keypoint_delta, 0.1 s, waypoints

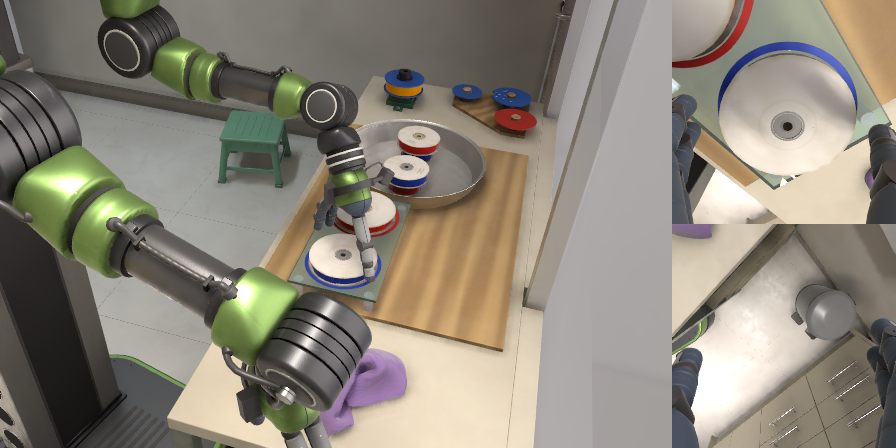R -26 645 405, 8 100 -5, 59 -9 -81, 126, tips 0 -75 146, 12 74 147, -12 74 147. L 40 699 835, -1 100 0, 49 0 -87, 126, tips 0 77 145, 12 -74 146, -12 -74 147. Base. Camera 779, 2 62 79, 100 -4 0

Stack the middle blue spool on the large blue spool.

R500500500498499500501500502 L513487528499500499501500501t500500500i500500500m500500500 B500500500
